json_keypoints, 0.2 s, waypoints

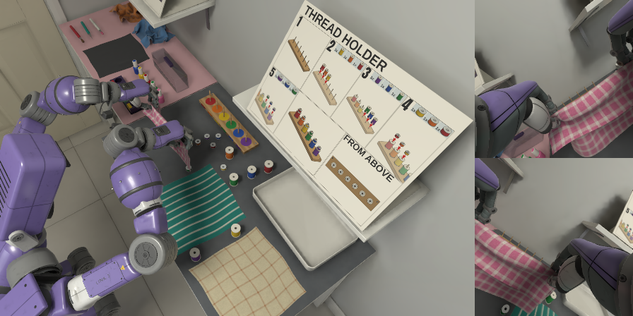R 652 -34 210, 34 -3 -94, 94 -6 34, 1, tips 15 41 123, 21 55 125, 4 58 124, -12 53 122. L 664 153 210, 34 -3 -94, -94 6 -34, 0, tips 16 -40 124, 21 -55 125, 4 -56 125, -13 -51 121. Base. Camera 376 -646 1081, 35 44 -83, 78 -63 0
{"right": {"points": [611.9, -30.6, 322.5, 642.5, -33.4, 206.1, 662.0, -34.6, 213.1], "thumb": [15.3, 40.7, 122.5], "index": [20.8, 55.1, 124.5], "middle": [4.2, 57.7, 124.5], "ring": [-12.5, 52.5, 121.6]}, "left": {"points": [622.7, 155.8, 322.2, 654.5, 153.3, 206.1, 673.2, 152.1, 213.0], "thumb": [15.8, -40.4, 123.6], "index": [21.5, -54.7, 125.0], "middle": [3.7, -55.5, 124.8], "ring": [-13.0, -50.5, 121.4]}, "base": [0.0, 0.0, 0.000]}

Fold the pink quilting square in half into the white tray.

{"right": {"points": [635.6, -7.2, 315.8, 664.7, -9.0, 199.0, 684.1, -10.3, 205.6], "thumb": [15.4, 43.0, 121.9], "index": [20.6, 52.7, 123.7], "middle": [4.2, 57.1, 124.1]}, "left": {"points": [646.9, 181.1, 316.3, 676.3, 179.3, 199.6, 695.2, 178.1, 206.1], "thumb": [15.8, -46.5, 121.6], "index": [21.1, -50.1, 123.2], "middle": [3.9, -53.6, 123.9], "ring": [-12.9, -50.3, 121.3]}, "base": [0.1, -0.1, 0.000]}
